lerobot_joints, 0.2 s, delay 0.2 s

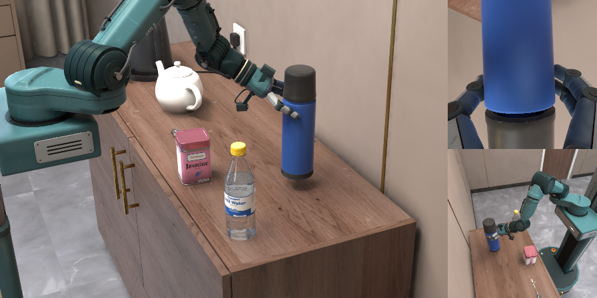R joints 41 -68 49 105 79 -47 -121, 621 -42 207, 70 -45 -55, 54 84 0, 65, tips 0 -43 123, 10 36 123, -10 36 123. Torso joints 777. Camera -95 -1437 899, 32 83 -45, 93 -38 -4
{"j1.pos": 40.8, "j2.pos": -68.0, "j3.pos": 49.4, "j4.pos": 104.6, "j5.pos": 79.2, "j6.pos": -47.1, "j7.pos": -120.8, "grip.pos": 61, "thumb_x.pos": 0.0, "thumb_y.pos": -43.3, "thumb_z.pos": 122.5, "index_x.pos": 9.7, "index_y.pos": 36.5, "index_z.pos": 122.9, "middle_x.pos": -9.7, "middle_y.pos": 35.9, "middle_z.pos": 122.9, "t1.pos": 777.3}

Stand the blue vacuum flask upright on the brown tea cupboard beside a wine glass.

{"j1.pos": 41.1, "j2.pos": -68.1, "j3.pos": 49.1, "j4.pos": 105.0, "j5.pos": 79.1, "j6.pos": -47.1, "j7.pos": -120.7, "grip.pos": 48, "thumb_x.pos": 0.0, "thumb_y.pos": -10.9, "thumb_z.pos": 116.7, "index_x.pos": 9.7, "index_y.pos": 10.0, "index_z.pos": 117.9, "middle_x.pos": -9.7, "middle_y.pos": 10.1, "middle_z.pos": 117.9, "t1.pos": 777.4}
